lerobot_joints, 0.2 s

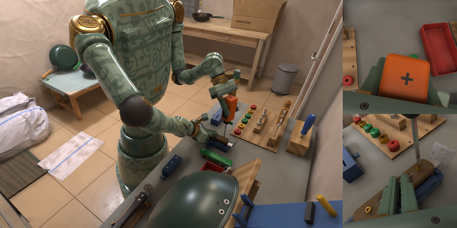R joints 70 18 -126 89 -35 -35 -50, 434 49 68, 47 74 -48, 85 -53 0, 6. L joints 17 -6 -24 117 142 108 -31, 489 54 220, 61 -22 -76, -35 -94 0, 42. Torso joints 357. Base. Camera 667 -634 700, -46 66 -60, 82 57 0
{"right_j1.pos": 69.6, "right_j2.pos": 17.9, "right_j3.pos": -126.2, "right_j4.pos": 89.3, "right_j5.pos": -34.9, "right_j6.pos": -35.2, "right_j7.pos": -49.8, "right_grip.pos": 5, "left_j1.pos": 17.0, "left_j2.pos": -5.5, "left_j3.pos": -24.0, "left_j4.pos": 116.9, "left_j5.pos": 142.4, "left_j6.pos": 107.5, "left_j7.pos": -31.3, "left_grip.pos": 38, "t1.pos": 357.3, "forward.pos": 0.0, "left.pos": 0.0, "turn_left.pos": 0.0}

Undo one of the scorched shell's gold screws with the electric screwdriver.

{"right_j1.pos": 69.7, "right_j2.pos": 17.8, "right_j3.pos": -126.4, "right_j4.pos": 89.1, "right_j5.pos": -34.6, "right_j6.pos": -34.9, "right_j7.pos": -49.9, "right_grip.pos": 7, "left_j1.pos": 16.5, "left_j2.pos": -5.7, "left_j3.pos": -23.7, "left_j4.pos": 116.0, "left_j5.pos": 143.0, "left_j6.pos": 106.2, "left_j7.pos": -30.9, "left_grip.pos": 29, "t1.pos": 356.4, "forward.pos": 0.1, "left.pos": 0.1, "turn_left.pos": 0.0}
